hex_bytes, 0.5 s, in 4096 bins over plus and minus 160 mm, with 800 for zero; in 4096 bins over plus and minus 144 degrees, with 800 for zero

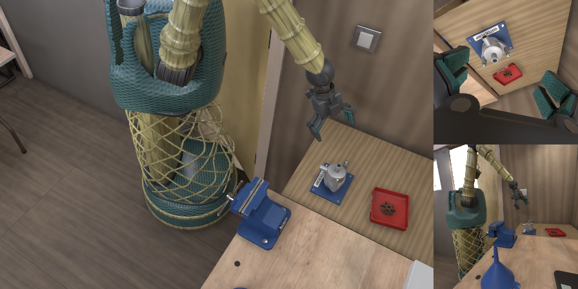R 386 966 871, 35 92 -15, 89 -28 36, 112. Base. Camera 1199, 0 77 64, 100 0 0

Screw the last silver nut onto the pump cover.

8067F77F07FE8007F2002800800800
